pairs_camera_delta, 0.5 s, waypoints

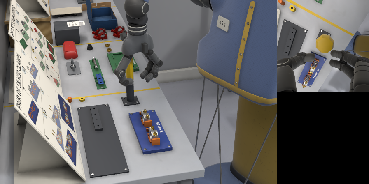R -1 -35 1515, 2 87 49, 82 -29 49, 40, tips 0 -32 158, 15 30 160, -15 30 160. Base. Camera 813, -2 -87 -49

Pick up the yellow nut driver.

position x=-31 y=-20 z=+37 rotation rx=+0.3 ry=+0.8 rz=-0.1 grip=-1 thumb thumb_x=+0 thumb_y=+0 thumb_z=+0 index index_x=+0 index_y=+0 index_z=+0 middle middle_x=+0 middle_y=+0 middle_z=+0 | base forward=+0 left=+0 turn_left=+0.0
